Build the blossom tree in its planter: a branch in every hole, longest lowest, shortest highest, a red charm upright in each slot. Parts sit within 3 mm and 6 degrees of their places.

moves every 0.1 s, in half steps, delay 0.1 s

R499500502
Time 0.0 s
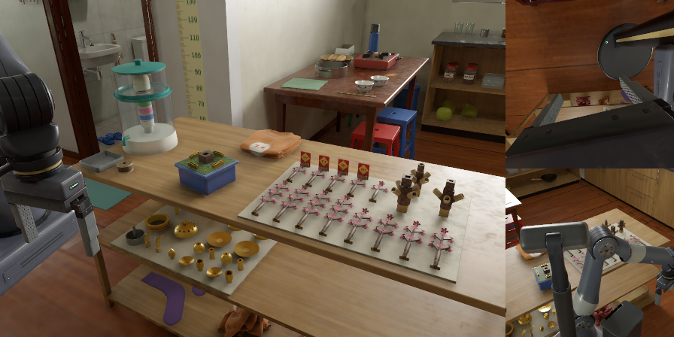C526 R423595377499600500405499532110e372499433

B501498499
B502492498
B505484496
R504500501 B507475494
B510467492
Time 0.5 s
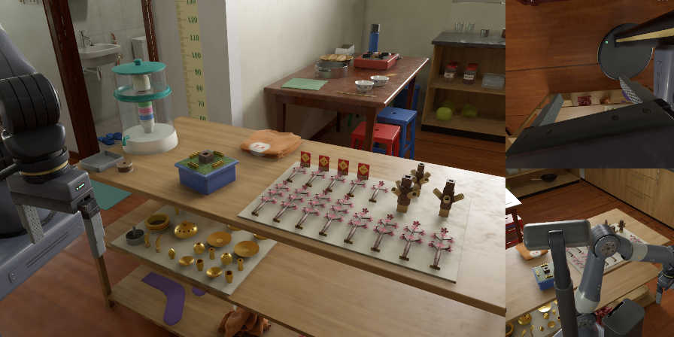C526 R427595376499600500406499533110e376499432

B511461490
B513455488
B515449486
B516443485
B517440484
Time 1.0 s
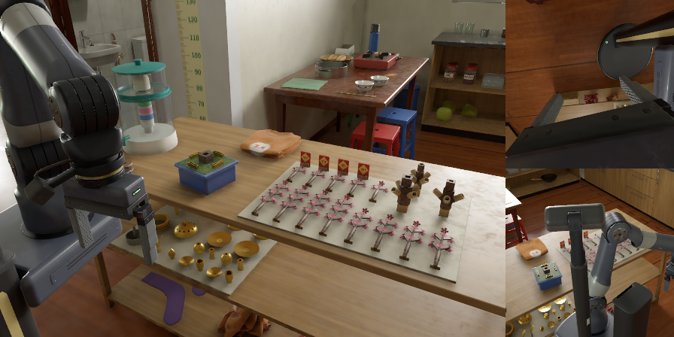C526 R451595371499600500407499537110e400499430

B518437483
B519435483
B519434483
B519433483
B518435483
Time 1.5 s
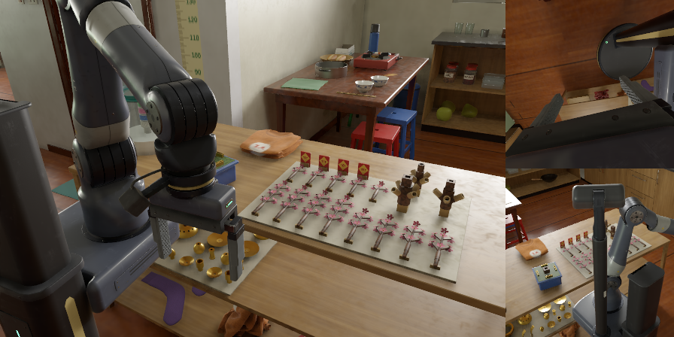C526 R483595363499600500410499543110e436499425

B518436483
B517439484
B517443485
B515448486
B513454488
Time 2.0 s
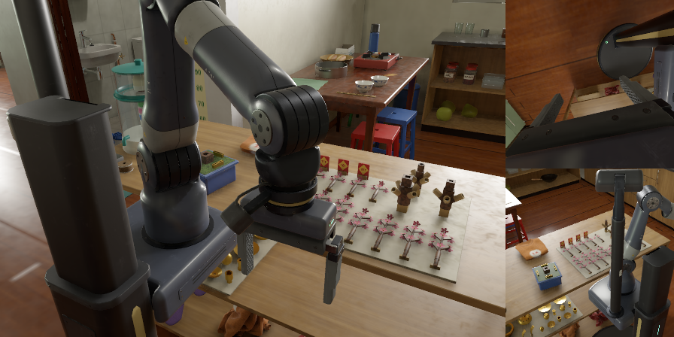C526 R513595352499600501412499548110e470499417

B511461490
B510467491
B508475493
B505483496
B502491498
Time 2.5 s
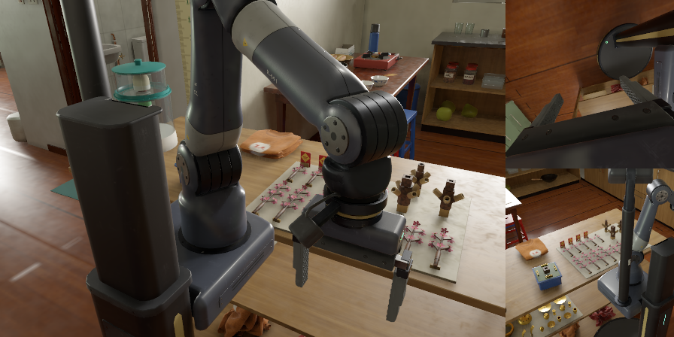C526 R530595346499600501414499551110e490499412

hold
hold
hold
hold
R520500514500496500460
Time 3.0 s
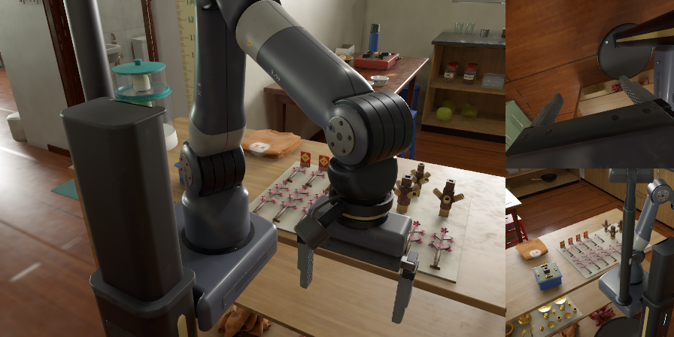C526 R530595345499600501414499551110e493499411

R542500527500490500460
R569500545500484500460
R591500558500480500500
R601500568500476500500
R604500572501476498460
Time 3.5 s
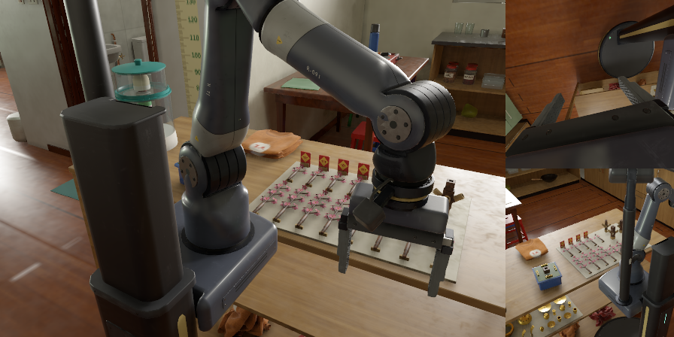C526 R548595356498600500408499539101e497499413

R604502579501476498460
R603502583501476498460
R596502586501476498460
R594502589501476498460
R588504595501478498461
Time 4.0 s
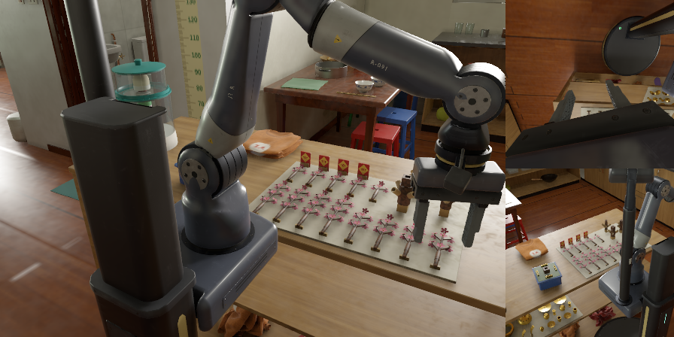C526 R575596378499600500401499517056e508501416

R582506600501478498500
R575506606501478498500
R569508608500478500500
R562508611500480500500
R557510615501480498500
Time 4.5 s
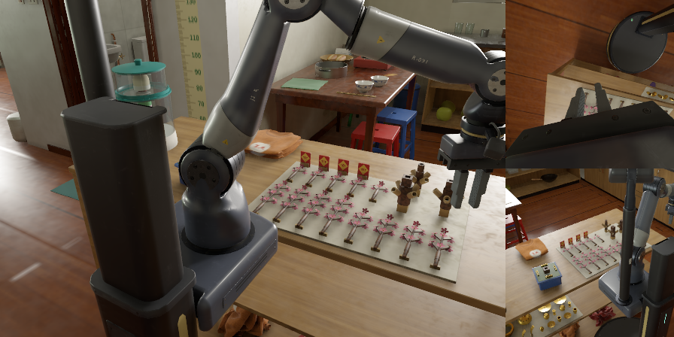C526 R595598403499600499400499498022e520505423

R552510618501480498500
R545512618501480498500
R536512620503480499500
R530514623503480499500
R524516626501480498500
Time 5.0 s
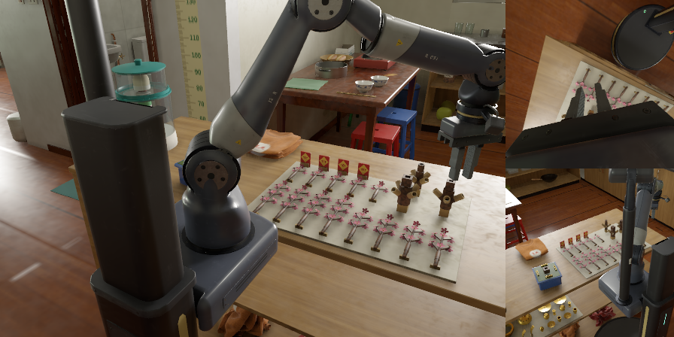C526 R610601439499600499403499477022e531511435

R519516627501482498500
R511516624500482500500
R503518629500482500500
R494520628501482498500
R490520624503482499500
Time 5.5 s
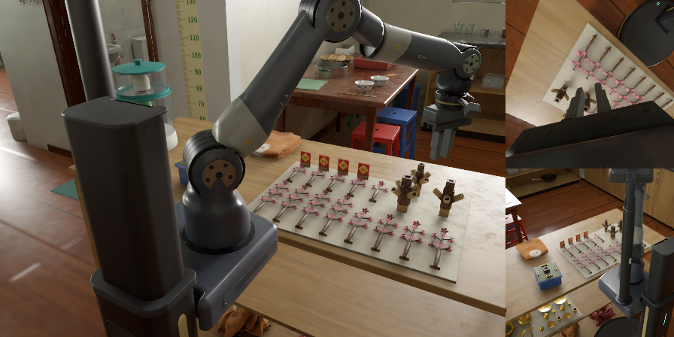C526 R614606475499600499408499460022e537518450

R483522622503482499500
R476524622501482498500
R470524620500482500500
R463526620502484501500
R457528619503484499500
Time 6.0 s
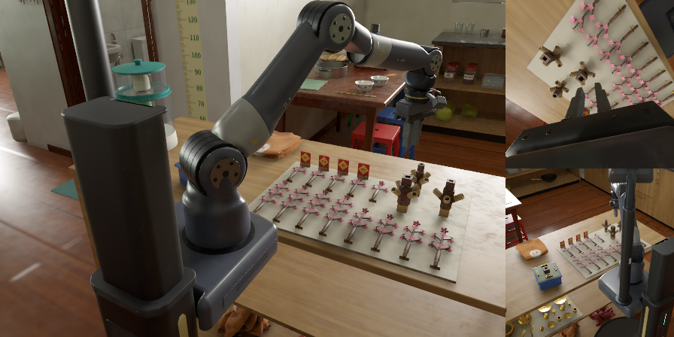C526 R608613509499600499417499445022e539526467

R453526613501484498500
R445528611500484500500
R440530607502484501500
R436532604503484499500
R431532600501484498500
